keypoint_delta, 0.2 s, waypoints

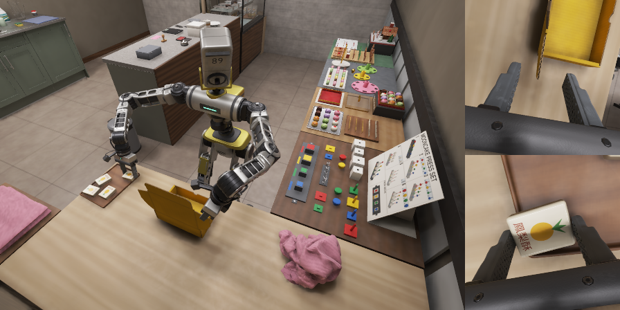R -531 900 803, 2 97 -23, -89 12 44, 67. L -85 694 449, -39 91 17, 41 1 91, 50. Base. Camera 1780, 0 69 72, 100 0 0

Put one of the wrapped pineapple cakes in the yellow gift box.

R501492501496500502504500498 B500500500
